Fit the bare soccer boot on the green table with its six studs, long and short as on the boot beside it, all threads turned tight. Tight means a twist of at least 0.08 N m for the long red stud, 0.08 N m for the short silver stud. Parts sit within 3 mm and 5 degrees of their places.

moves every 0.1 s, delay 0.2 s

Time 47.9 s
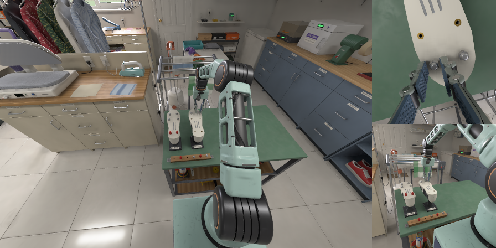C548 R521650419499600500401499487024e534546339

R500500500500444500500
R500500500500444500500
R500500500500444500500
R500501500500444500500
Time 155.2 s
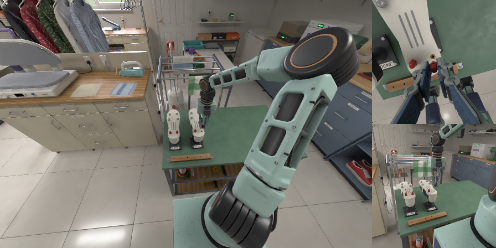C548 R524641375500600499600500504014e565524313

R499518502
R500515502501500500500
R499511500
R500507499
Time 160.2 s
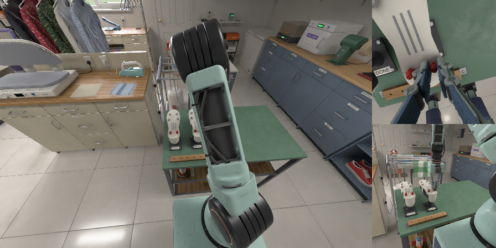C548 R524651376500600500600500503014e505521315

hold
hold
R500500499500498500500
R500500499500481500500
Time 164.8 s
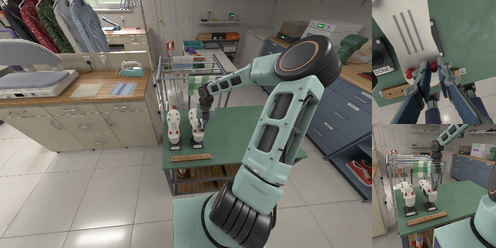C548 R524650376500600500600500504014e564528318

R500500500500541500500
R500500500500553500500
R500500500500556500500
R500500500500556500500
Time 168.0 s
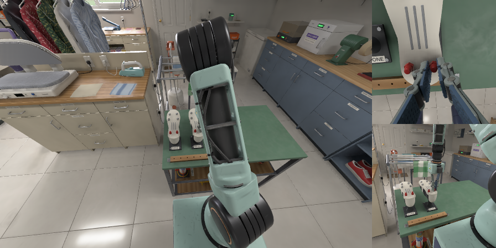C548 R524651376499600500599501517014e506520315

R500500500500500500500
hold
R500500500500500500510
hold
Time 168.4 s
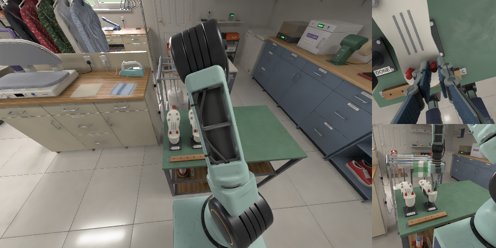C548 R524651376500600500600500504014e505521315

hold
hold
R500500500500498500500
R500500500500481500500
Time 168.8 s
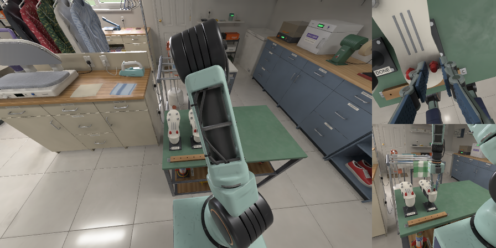C548 R524651376500600500600500504024e504521315

R500500500500459500500
R501500500500447500500
R500500500500444500500
R500500500500444500500
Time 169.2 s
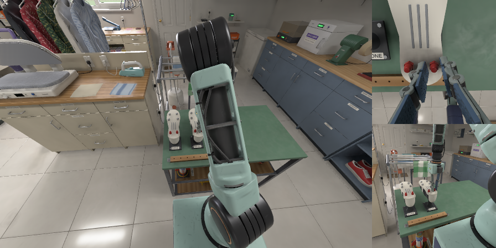C548 R524651376500600500590500543024e507520315

R500500500500443500500
R500500500500444500500
R500500500500444500500
R500500500500445500500
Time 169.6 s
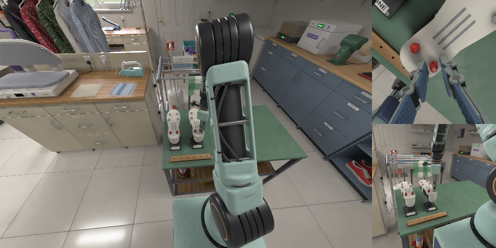C548 R524651376500600500528500596024e515518315

R500500500500445500500
R500500500500444500500e522499501
R500500500500444500500
R500499500500444500500
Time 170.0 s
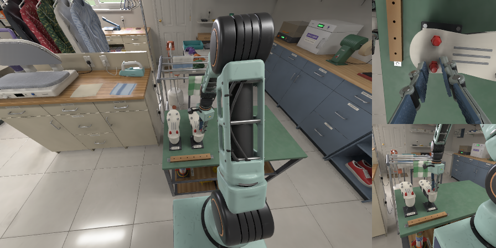C548 R524651376500600500449500586024e522517315

R500500500499444500500
R500500500499444500500
R500500500500445500500
R500500500500444500500
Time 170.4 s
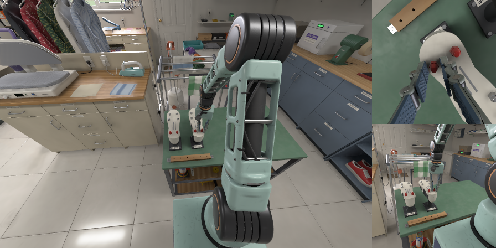C548 R524651376500600500402500519024e531517315

R500500500500444500500
R500500500500444500500
R500500499499444500500
R500501499499444500500
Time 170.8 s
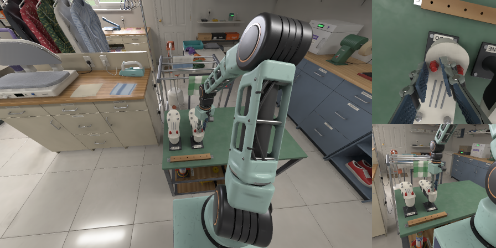C548 R524650376500600500420500439024e538518316

R500501501500445501500
R500500500500444501500
R500500500500444500500
R500500500500445500500
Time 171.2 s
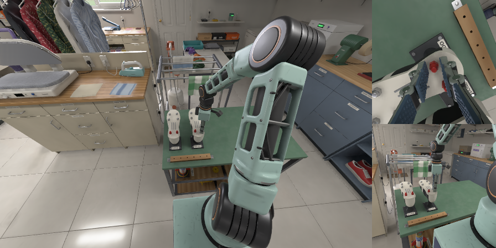C548 R524651376499600500492500400024e546520316

R500500500500444500500e523509502
R500500500500444500500
R500501500500444500500
R500500500500444501500
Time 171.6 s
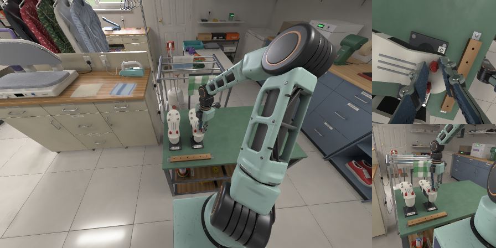C548 R524650376500600500568500427024e555523317

R500500500500446500500
R500500500500463500500
R499500500500484500500
R500500500
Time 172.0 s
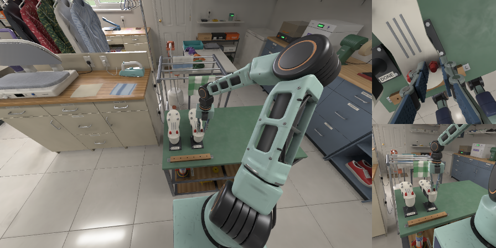C548 R523650376500600500600500498024e563528318

hold
R500500500500501500476
R500500500
hold
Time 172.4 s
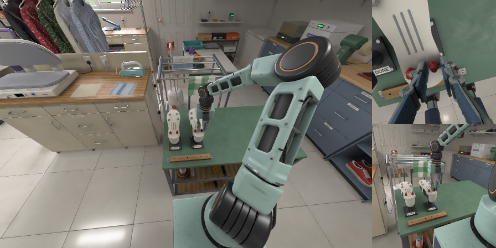C548 R524650376500600500600500505024e564529318

hold
hold
hold
R500500500500501500500
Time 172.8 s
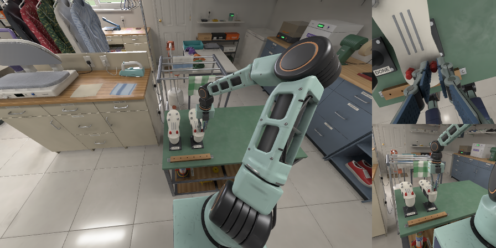C548 R524650376500600500600500504014e564529318

R500500500500518500500
R500500500500540500500
R500500500500552500500
R500500500500555500500
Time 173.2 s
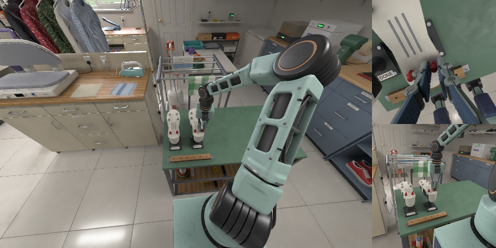C548 R524651376500600500599500485014e563528318

R500500500500555500500
R500500500500555500500
R500500500500554500500
R500500500500554500500
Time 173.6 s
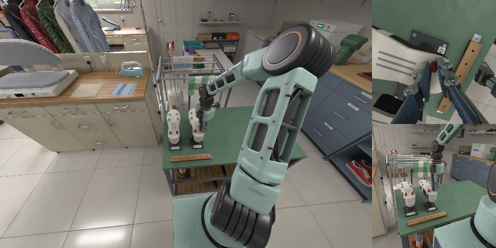C548 R524651376499600500557500418014e555523317

R500500500500555500500
R500500500500556500500e484495499
R500500500500555500500
R500500500500555500500
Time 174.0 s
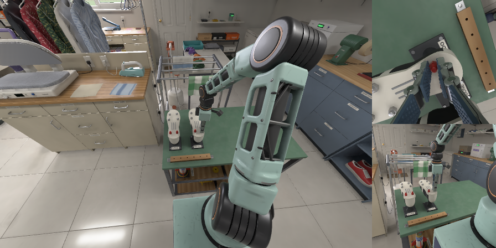C548 R524651376499600500479500402014e547520316

R500500500500555500500
R500500500500555500500
R500500500500554500500
R500500500500554500500
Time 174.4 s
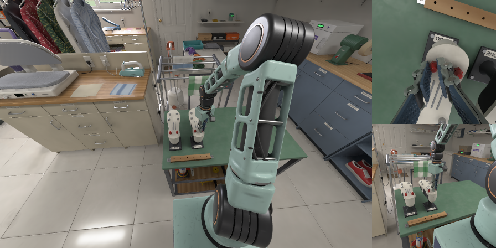C548 R524651376499600500414500449014e539518316

R500500500500555500500
R500500500500555500500
R500500500500555500500
R500500500500555500500
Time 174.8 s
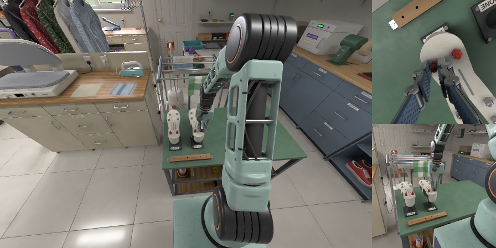C548 R524651376500600500404500528014e531517316

R500500500500555500500
R500500500500555500500
R500500500500555500500
R500500500500554500500e487502499
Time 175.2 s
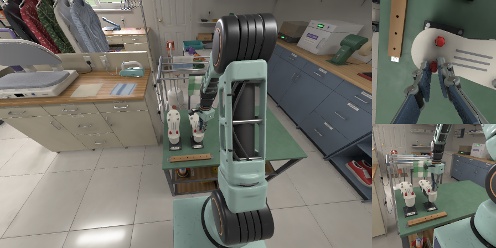C548 R524651376500600500456500590014e524517315

R500500500500555500500
R500500500500555500500
R500500500500554500500
R500500500500555500500
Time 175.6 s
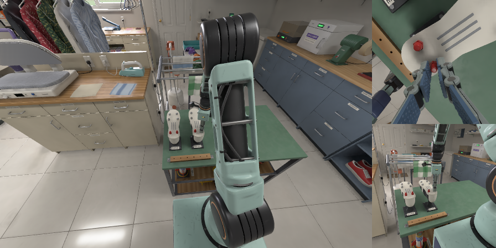C548 R523651376500600500535500594014e517518315

R500500500500555500500
R500500500500554500500
R500500500500544500500
R500500500500529500500
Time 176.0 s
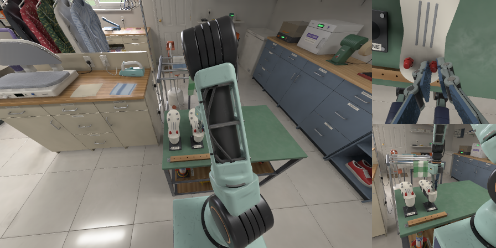C548 R524651376499600500592501538014e509520315

R500500500500515500500
hold
hold
R500500500500501500510
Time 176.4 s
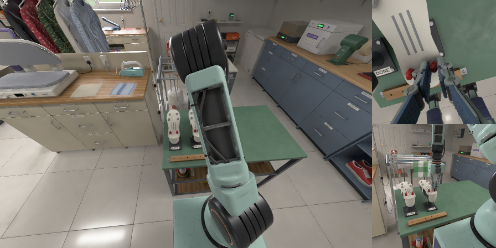C548 R524651376499600500600501502014e505521315

hold
hold
hold
hold
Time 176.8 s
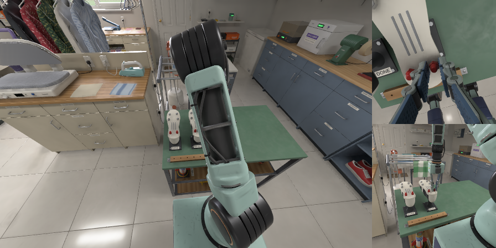C548 R524651376499600500600501502024e504521315

R500497499
R500494499
R500492500500496500500
R500490500500491500500
R500486500500476500500
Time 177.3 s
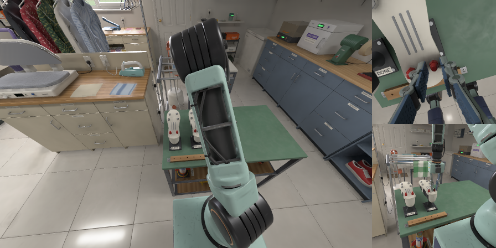C548 R524650376499600500600501501024e504520314

R500482500500459500500
R500478498500449500500
R499475496500448500540
R498474493500447500540
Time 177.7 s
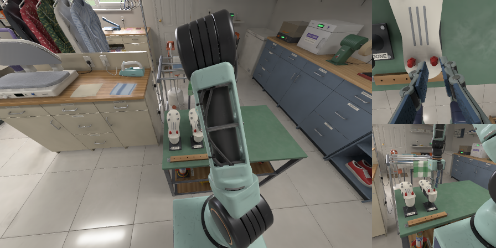C548 R524644376500600500593501536024e508517311

R498475490500448500540
R498476487500448500540
R498477486500448500540
R497478484499448500540
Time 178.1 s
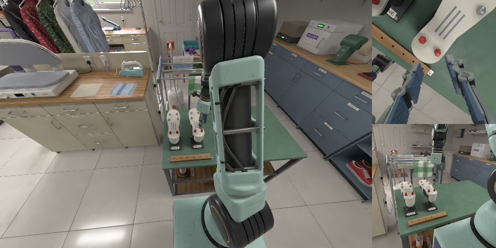C548 R523633373500600500540500591049e516510303

R497479483499447500540
R497481482500447500540
R497482483500448500532
R497485486499449500500
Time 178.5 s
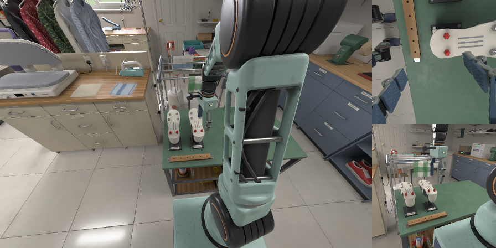C548 R522623366500600500464500593106e522505293

R497488489499448500500
R498492492500448500500
R499494494500449500500
R499497497499466500500
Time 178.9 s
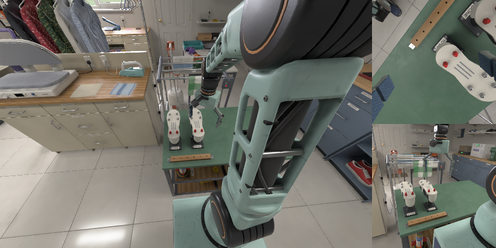C548 R521616360499600500409499541138e525502284

R500499499500486500500
hold
R500500500
hold
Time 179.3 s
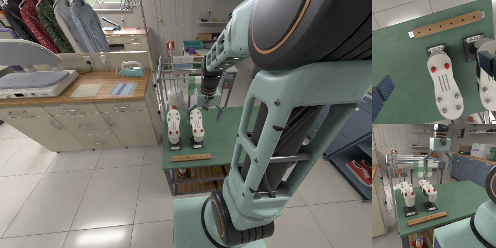C548 R520615358499600500400499491138e526501282

hold
hold
hold
hold
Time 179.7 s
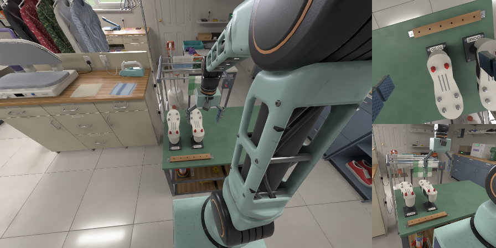C548 R520615358499600500400499491138e526501282

hold
hold
hold
hold
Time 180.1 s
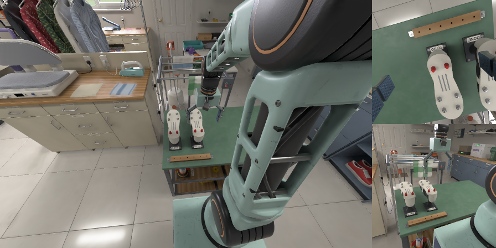C548 R520615358499600500400499491138e526501282

hold
hold
hold
hold
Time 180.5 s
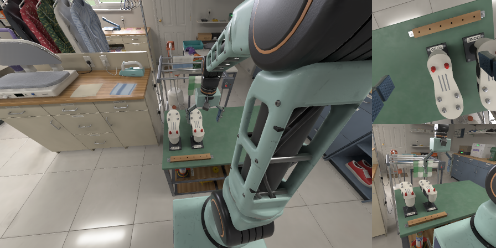C548 R520615358499600500400499491138e526501282

done
